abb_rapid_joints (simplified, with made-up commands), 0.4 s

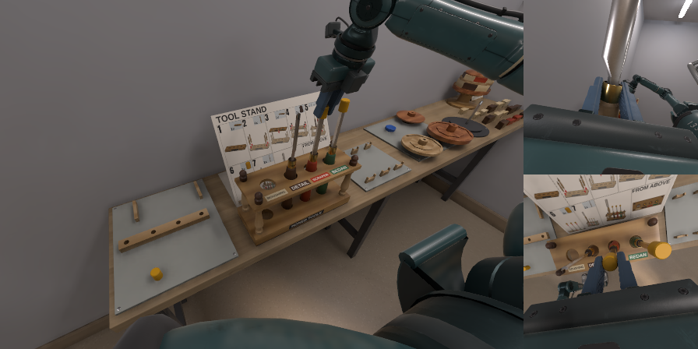R joints 118 70 -99 102 95 -90 29, 473 -364 300, 28 2 -96, 6 -100 0, 21. L joints 25 39 46 118 124 -76 -18, 334 343 506, 46 -83 32, -87 -48 1, 26. Torso joints 390. Base. Head -25 42. Camera 104 -34 524, 68 -31 -67, -42 -91 0
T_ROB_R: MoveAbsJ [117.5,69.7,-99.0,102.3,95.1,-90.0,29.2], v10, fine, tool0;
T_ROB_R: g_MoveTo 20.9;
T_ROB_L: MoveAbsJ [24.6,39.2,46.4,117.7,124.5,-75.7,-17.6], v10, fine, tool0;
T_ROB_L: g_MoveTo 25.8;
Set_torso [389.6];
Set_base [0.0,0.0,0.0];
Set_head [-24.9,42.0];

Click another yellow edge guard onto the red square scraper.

T_ROB_R: MoveAbsJ [116.2,70.1,-99.7,102.6,94.6,-89.0,29.0], v20, fine, tool0;
T_ROB_R: g_MoveTo 0.0;
T_ROB_L: MoveAbsJ [24.9,39.4,45.9,117.7,124.2,-75.3,-17.5], v10, fine, tool0;
T_ROB_L: g_MoveTo 0.1;
Set_base [0.0,-0.1,0.0];
